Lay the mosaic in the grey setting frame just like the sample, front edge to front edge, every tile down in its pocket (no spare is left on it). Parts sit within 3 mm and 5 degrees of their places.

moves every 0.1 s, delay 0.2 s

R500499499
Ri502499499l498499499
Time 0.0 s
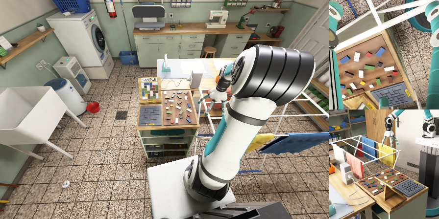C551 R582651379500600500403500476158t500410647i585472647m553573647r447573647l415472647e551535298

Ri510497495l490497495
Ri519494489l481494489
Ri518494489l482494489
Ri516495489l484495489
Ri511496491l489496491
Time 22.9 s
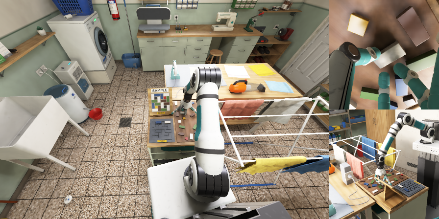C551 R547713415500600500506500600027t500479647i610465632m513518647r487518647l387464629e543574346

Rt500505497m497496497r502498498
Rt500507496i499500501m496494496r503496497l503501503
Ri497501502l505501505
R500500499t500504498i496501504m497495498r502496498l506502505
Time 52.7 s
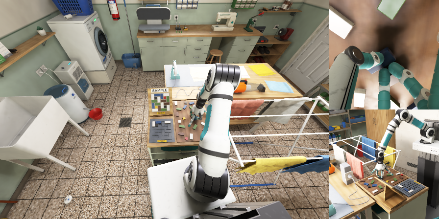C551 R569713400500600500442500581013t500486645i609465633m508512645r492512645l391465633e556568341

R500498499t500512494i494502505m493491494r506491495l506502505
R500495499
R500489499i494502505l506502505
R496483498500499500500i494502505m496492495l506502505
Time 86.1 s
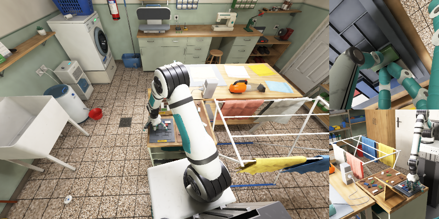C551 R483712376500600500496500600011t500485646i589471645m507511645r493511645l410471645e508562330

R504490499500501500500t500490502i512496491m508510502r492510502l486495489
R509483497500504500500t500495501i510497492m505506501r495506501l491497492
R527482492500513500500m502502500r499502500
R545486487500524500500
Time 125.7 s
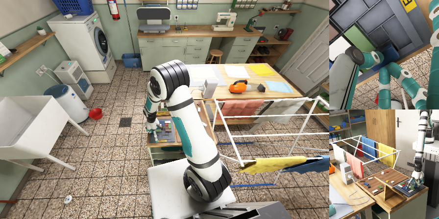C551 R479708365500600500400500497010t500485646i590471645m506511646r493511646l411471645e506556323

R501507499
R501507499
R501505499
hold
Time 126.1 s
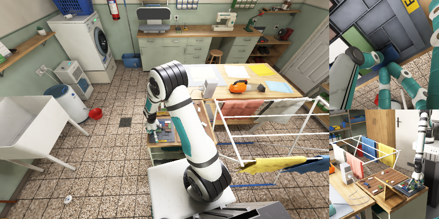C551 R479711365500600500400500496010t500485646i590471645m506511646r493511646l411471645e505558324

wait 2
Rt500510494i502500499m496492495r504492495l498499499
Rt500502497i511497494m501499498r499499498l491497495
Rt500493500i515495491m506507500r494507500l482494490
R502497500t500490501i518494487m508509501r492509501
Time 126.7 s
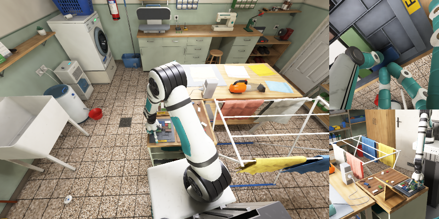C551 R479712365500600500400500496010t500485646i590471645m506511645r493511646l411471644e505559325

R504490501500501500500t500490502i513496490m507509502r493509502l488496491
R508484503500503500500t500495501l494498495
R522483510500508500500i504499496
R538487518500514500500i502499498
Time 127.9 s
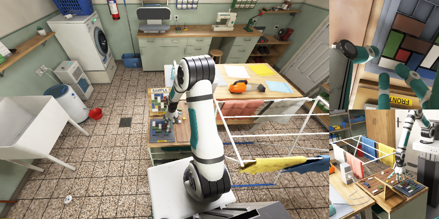C551 R518705385499600499420500561035t500475647i613463629m515521647r485521647l389464631e528556332

R544505521500519499500
R534508517500513500500
R520511510501507500500
R509512504
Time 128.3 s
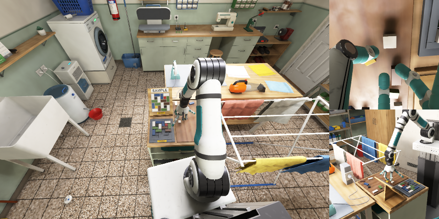C551 R539706397500600499449500586035t500475647i613463629m515521647r485521647l389464631e539561337

R502507500
R500502499500500499500
hold
hold
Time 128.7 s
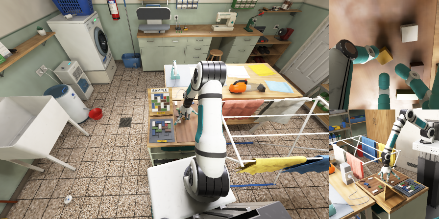C551 R544711400500600500454500589035t500475647i613463629m515521647r485521647l389464631e542565340

hold
hold
R500499499
hold
R500499499
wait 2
R500503499500501500500t500503500m498497500r502497500l498499498
R500507499500502500500t500507500m496494500r504494500
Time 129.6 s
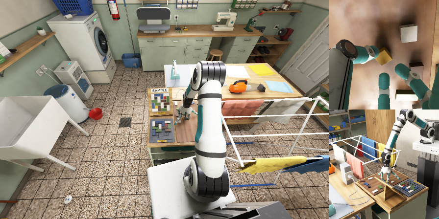C551 R544711400500600500454500589035t500475647i613463629m515521647r485521647l389464631e542565340

Rt500510500m494492500r506492500
R501501499t500504500m498497500r502497500l499500499
Rt500505498i499500501m497496498r503496498l501500500
Rt500505497i497501503m497496497r503496497l502501502
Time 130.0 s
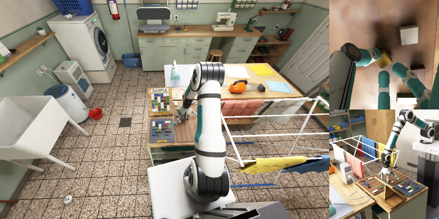C551 R544713400500600500456500590023t500481647i613463629m511516647r488516647l388463630e542567341

Ri496501503m497496498r503496498l502501502
Rt500504498i496501503m498497498r503497498l501501501
Ri497501503m498497498r503497498l502501502
Rt500504498i494502505m497496498r503496498l502501502
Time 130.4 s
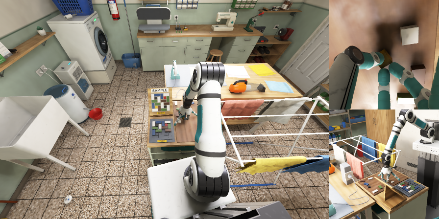C551 R544713400500600500456500590013t500486645i610464632m509512645r491512645l391465633e542566341

R500498499t500505497r503495497l502500502
R500495499t500506497m496495497r504495497l502501502
R499488498t500507496i496502503m496494496r504494496l502501502
R495481496500501501500t500508496i496502503r505494496l502501502
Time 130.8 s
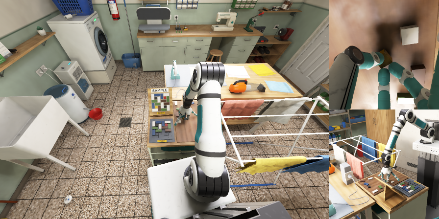C551 R544713400500600500456500590013t500486645i604466636m509512645r491512645l394466635e542566341

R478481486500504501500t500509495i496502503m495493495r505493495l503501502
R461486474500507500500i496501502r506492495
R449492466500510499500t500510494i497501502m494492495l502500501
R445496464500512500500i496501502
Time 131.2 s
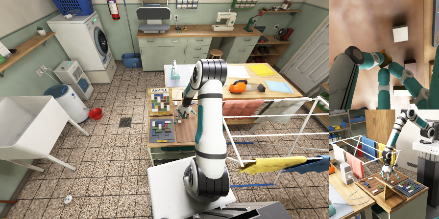C551 R540707397499600500458500591013t500486645i600468640m509512645r491512645l397467638e540561337

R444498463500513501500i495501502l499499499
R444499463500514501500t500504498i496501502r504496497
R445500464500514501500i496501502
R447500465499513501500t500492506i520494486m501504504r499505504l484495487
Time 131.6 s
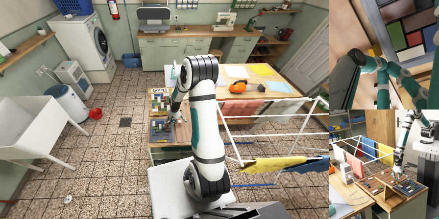C551 R517704382500600500474500597000t500494640i595469643m506506642r494506643l403468642e528555330

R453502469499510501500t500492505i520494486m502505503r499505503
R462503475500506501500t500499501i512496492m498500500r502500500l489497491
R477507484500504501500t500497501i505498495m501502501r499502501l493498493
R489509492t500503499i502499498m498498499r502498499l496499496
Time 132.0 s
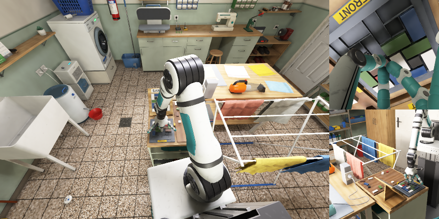C551 R494705368500600500493500600007t500488645i607465634m508509645r493509645l395466636e515553324

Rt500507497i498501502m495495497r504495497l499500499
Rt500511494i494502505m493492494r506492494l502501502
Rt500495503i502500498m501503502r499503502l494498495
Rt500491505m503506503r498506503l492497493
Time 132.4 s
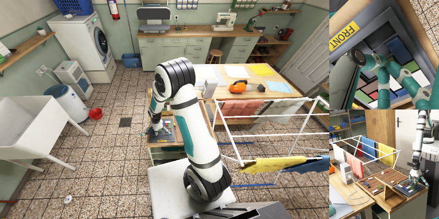C551 R487708363500600500497500600004t500491644i611464631m507508645r493508645l393465635e510554323

R505494502t500488504m505509503r496509503
R512490506500499500500t500489501i502499498m506509501r495509501l497499497
R527491515500496500500t500490500m506509500r494509500
R541495525500492500500
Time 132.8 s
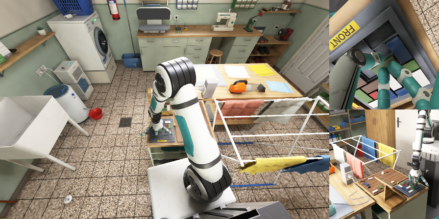C551 R488707364500600500496500600013t500485647i612464630m509511646r492512646l388464630e511554323

R551497532500490500500
R556498534500488500500
R557499535500486500500
R557500534500486499500
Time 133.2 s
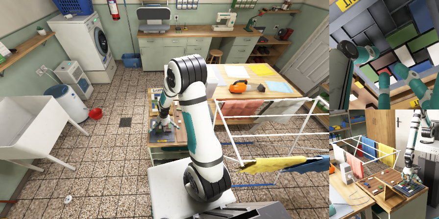C551 R503705374499600500486500599033t500475647i613463629m514520646r486520646l387463629e520553326

R556500534501487499500
R554501533501487499500
R547505529501490499500
R538509523500494499500
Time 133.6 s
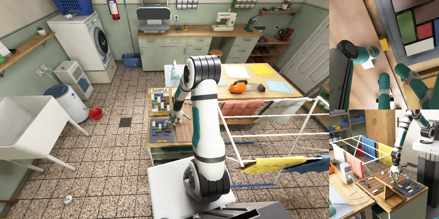C551 R527705389499600500466500594034t500475647i613463629m515520646r486520646l387463629e534557333

R524512514500496499500
R511513506
R503508501
hold
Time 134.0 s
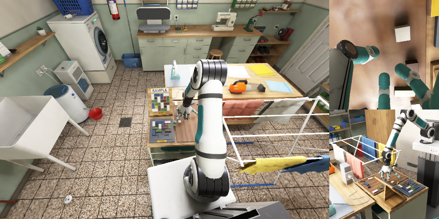C551 R543709399500600499456501590034t500475647i613463629m515520646r486520646l387463629e542563339

R500499499
hold
Rt500501500m499499500r500499500
R499492498500498500500t500505500m497496500r502496500
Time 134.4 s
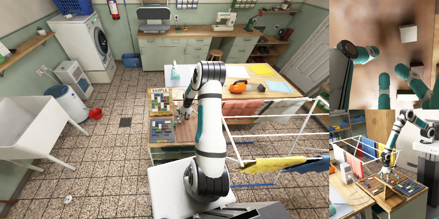C551 R544711400500600500456500590034t500475647i613463629m515520646r486520646l387463629e542565340

R497485496500495500500
R488484490500484500500t500504500m497496500r503496500
R479489484500472500500t500503499i499500501m498498499r502498499
R475493481500463500500t500501500i500499500m500499500r501500500
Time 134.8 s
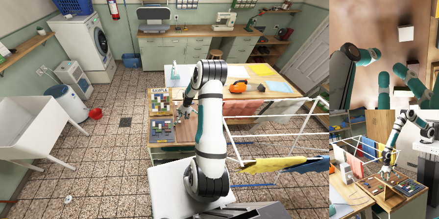C551 R543707398500600500450500587026t500480647i613463629m512517647r487517647l387463629e542563338

R475497481500458500500i501500500m500499500r501499500
R476500481500458501500
R477501481500460501500
R479505483500465500500
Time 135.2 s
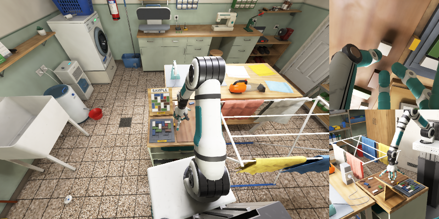C551 R532705391500600500411500546023t500481647i613463629m512516646r489516646l387463629e537558334

R480508485500472500500
R487512489499483500500
R495512495500493500500
R500508498
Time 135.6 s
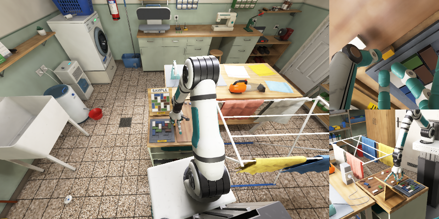C551 R523708384500600500400500499022t500481647i612464630m512515646r489515646l387463629e531557333

hold
hold
hold
hold
R501503499
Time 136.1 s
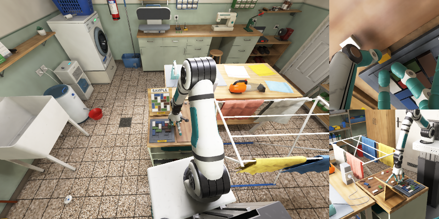C551 R522711383500600500400500496022t500481647i612464630m511515646r489515646l387463629e530559335

R501506499500502500500
R500506500
R500504500
hold
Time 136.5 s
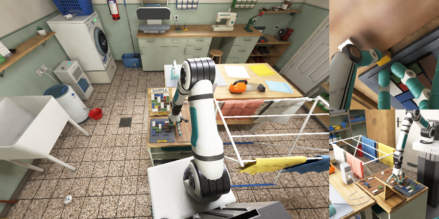C551 R522713383501600500400500498022t500481647i612464630m511515646r489515646l387463629e530560335

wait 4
R502499499m500501500
hold
hold
hold
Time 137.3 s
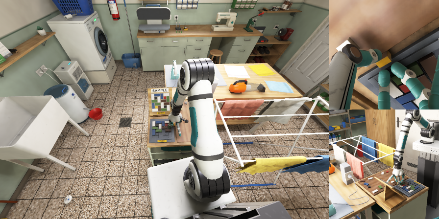C551 R522713383500600500400500498022t500481647i612464630m511515646r489515646l387463629e530561336

Rt500504500m498497500r502498500
Rt500505500m497496500r502496500
Rt500505500r503496500
Rt500505500m497496500r503496500
Rt500505500m497496500r503496500
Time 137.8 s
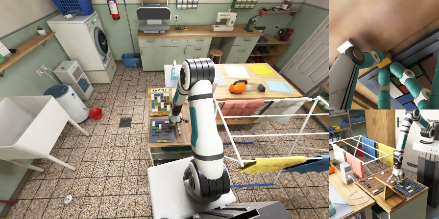C551 R523713383501600500400501498016t500485647i612464630m510513647r491513647l387463629e530561336

Rt500502500m497496500r503496500
Rt500503498i501500499m499498498r501498498
Rt500506495i499500501m497496496r503496496l503501503
Rt500507496i497501502l505502505
Ri497501503m497496498r503496498l505502505
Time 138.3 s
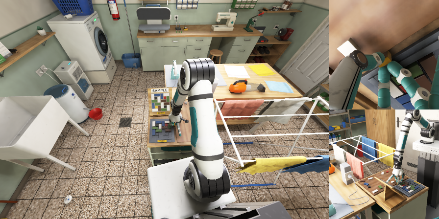C551 R523713384501600500400501498009t500487647i612464630m508510647r493510647l387463629e530560336

Ri497501502
Rt500502499i495501504
Rt500503499m497496498r503496498l502500502
Rt500504498i494502505m496496497r504495497l503501502
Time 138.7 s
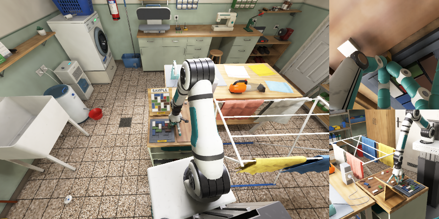C551 R523713384501600500400501498003t500493644i608465633m507509646r494509646l392465634e530560336

Rt500505497i494502504m496495496l504501503
R501499499t500506497r504494496
R501496499t500507496i497501502m495494495r505494495l501500500
R501493499i495502503r505493495
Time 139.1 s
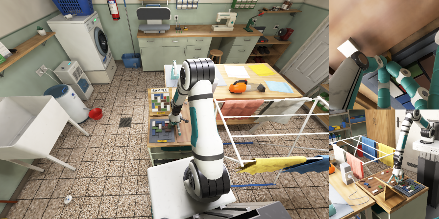C551 R522713384501600500400501498003t500493645i602467638m507509646r494508646l398467638e530560336

R501492499i494502504m495494496l500500499
R502491497
R505492494i496501502l497499498
R509493490i498501501
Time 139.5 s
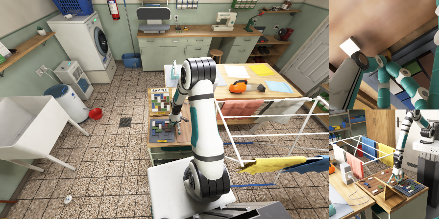C551 R523711383500600500400500498002t500492645i596469642m506508645r494508645l403468642e530559335

R512496486
R514498483i498501500
R514501483
R512503486i498501501
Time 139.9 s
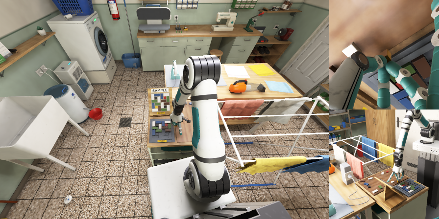C551 R526708380500600500400500498002t500492645i592470644m506508645r494508645l402468641e532556332

R508504491
R504504495
R502503497
R501502499
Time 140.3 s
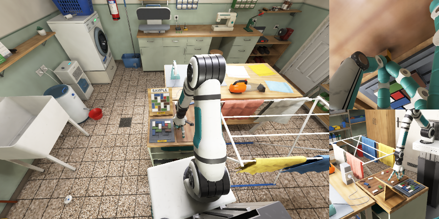C551 R530710374500600500400500498002t500492645i590471645m506508645r494508645l402468641e534555331

hold
hold
Rt500505496i502499499m496496496r504495496l497499498
R501502499t500496499i511496494m501502499r499502499l492498494
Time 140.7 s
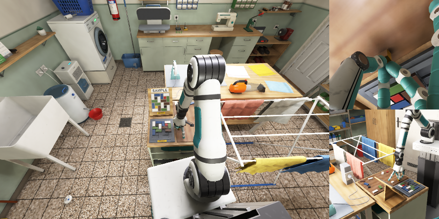C551 R531710374500600500400500498002t500493645i590471645m506508645r494508646l402468641e534555332

Rt500486502i517494489m506509501r493509501l488496490
Rt500483503i515495490m508512502r492512502l491497492
Rt500483504i511496491l493498494
Rt500488502i508497493
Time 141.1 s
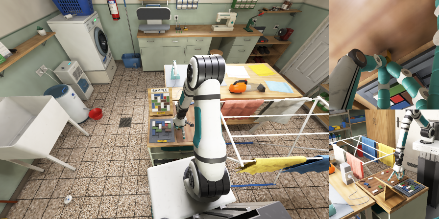C551 R531711374501600500400501498008t500489643i599468640m508510645r492510645l397467638e534555332

Rt500494500r498502500
Rt500501500l497499497
Rt500504500
Rt500504500i501500499
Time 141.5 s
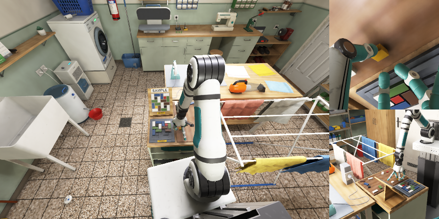C551 R531711374501600500400501498036t500471647i611464630m515520647r486520647l393466635e534555332

Rt500502499
Rl495498496
hold
hold
